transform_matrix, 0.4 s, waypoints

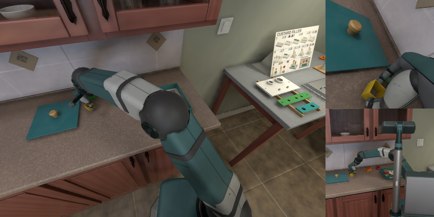R 411 596 938, 4 -2 -100, 47 88 0, 17, tips 15 24 124, 16 68 126, 6 44 74. Base. Head 6 50. Camera 17 182 1426, 64 7 -76, 11 -99 0
matrix: -0.883 0.467 0.043 0.411 0.467 0.884 -0.022 0.596 -0.048 0.001 -0.999 0.938; gripper: 0.017; thumb: 0.015 0.024 0.124; index: 0.016 0.068 0.126; middle: 0.006 0.044 0.074
base: 0.000 0.000 0.000
head: 0.106 0.867

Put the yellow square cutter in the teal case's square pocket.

matrix: -0.883 0.467 0.043 0.412 0.467 0.884 -0.021 0.592 -0.048 0.001 -0.999 0.980; gripper: 0.014; thumb: 0.015 0.025 0.123; index: 0.016 0.066 0.126; middle: 0.006 0.044 0.073
